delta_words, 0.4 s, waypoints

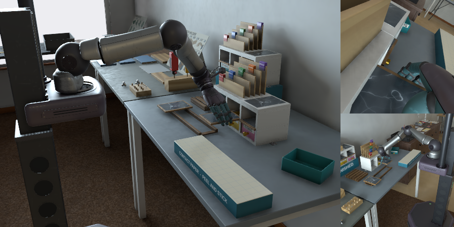R 206 563 1380, 22 98 4, 36 -5 -93, 96, tips 15 -19 120, 23 106 122, 4 105 122, -14 104 120, -28 113 96. Base. Camera 630, -1 36 93, 100 3 0

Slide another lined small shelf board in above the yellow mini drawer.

R right 23 away 9 tipaway 2 tipright 6 close 2t499511504i500496501m500496500r500496501l500500500 B500500500
